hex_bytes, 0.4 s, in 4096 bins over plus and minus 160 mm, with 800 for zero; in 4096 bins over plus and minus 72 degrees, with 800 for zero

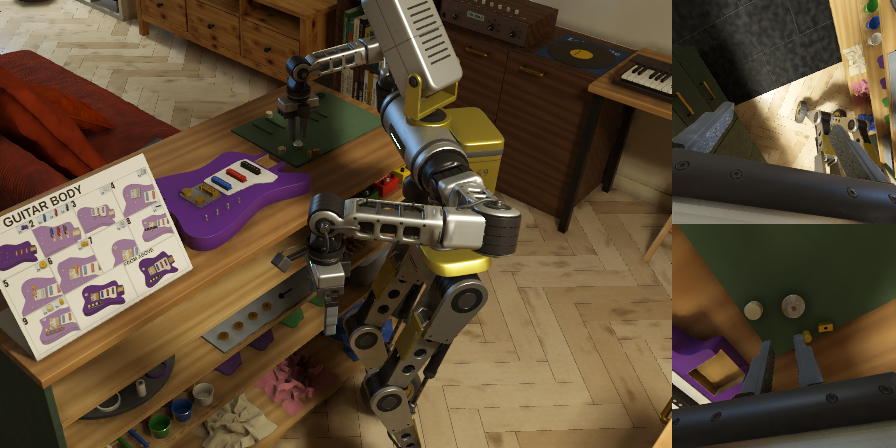R -66 1109 1964, 0 100 0, 87 1 49, 24. L 16 953 1047, 0 100 0, -23 0 97, 110. Base. Camera 1189, 3 59 81, 100 -4 0

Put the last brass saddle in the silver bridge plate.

7C3A9387E7F680584EC89800800800800800800000800800800
